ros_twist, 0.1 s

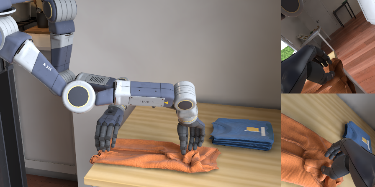R 603 -18 47, -1 -12 -99, 9 99 -12, 27, tips 15 26 124, 21 67 126, 4 68 125, -12 68 122, -28 69 109. L 330 -57 37, -1 -41 -91, 1 91 -41, 20, tips 15 -30 124, 21 -65 125, 4 -65 125, -12 -64 122, -27 -66 109. Base. Camera 789 -1219 707, -25 90 -36, 96 26 -1

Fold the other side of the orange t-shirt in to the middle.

right_twist: {linear: {x: -0.012, y: -0.018, z: 0.091}, angular: {x: 0.19, y: -0.02, z: -0.15}}
right_gripper: {position: 0.026}
right_thumb: {thumb_x: 0.000, thumb_y: 0.000, thumb_z: 0.000}
right_index: {index_x: 0.000, index_y: 0.000, index_z: 0.000}
right_middle: {middle_x: 0.000, middle_y: 0.000, middle_z: 0.000}
right_ring: {ring_x: 0.000, ring_y: 0.000, ring_z: 0.000}
right_little: {little_x: 0.000, little_y: 0.000, little_z: 0.000}
left_twist: {linear: {x: 0.005, y: -0.013, z: 0.070}, angular: {x: 0.37, y: 0.01, z: 0.12}}
left_gripper: {position: 0.020}
left_thumb: {thumb_x: 0.000, thumb_y: 0.000, thumb_z: 0.000}
left_index: {index_x: 0.000, index_y: 0.000, index_z: 0.000}
left_middle: {middle_x: 0.000, middle_y: 0.000, middle_z: 0.000}
left_ring: {ring_x: 0.000, ring_y: 0.000, ring_z: 0.000}
left_little: {little_x: 0.000, little_y: 0.000, little_z: 0.000}
cmd_vel: {linear: {x: 0.000, y: 0.000}, angular: {z: 0.00}}
